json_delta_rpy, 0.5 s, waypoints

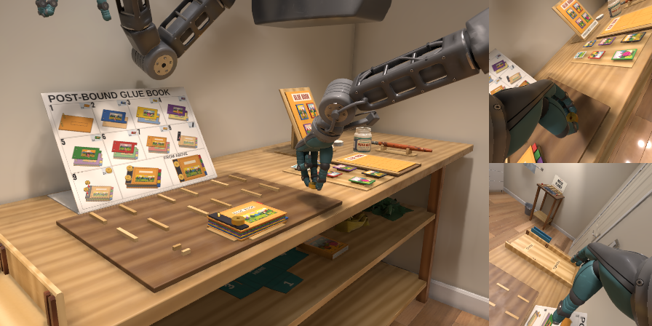R 506 -214 432, 0 0 -100, 100 0 0, 96, tips 15 -12 123, 21 106 124, 4 106 125, -13 107 122. L 131 115 66, 0 0 -100, 45 89 0, 17, tips 15 -31 124, 24 -62 125, 6 -65 125, -10 -43 56. Base. Camera 883 596 333, -71 -67 -24, -69 73 0

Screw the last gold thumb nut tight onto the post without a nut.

{"right": {"position": {"x": -0.1, "y": 0.0, "z": -0.3}}, "left": {"position": {"x": 65.3, "y": -18.1, "z": 6.6}, "rotation": {"roll": -0.1, "pitch": 0.2, "yaw": 53.9}, "grip": 0.02, "thumb": {"thumb_x": 0.1, "thumb_y": -8.2, "thumb_z": -2.6}, "index": {"index_x": -0.4, "index_y": 4.8, "index_z": -1.9}, "middle": {"middle_x": 0.0, "middle_y": 4.0, "middle_z": -1.9}, "ring": {"ring_x": 0.0, "ring_y": 0.8, "ring_z": 0.5}}}
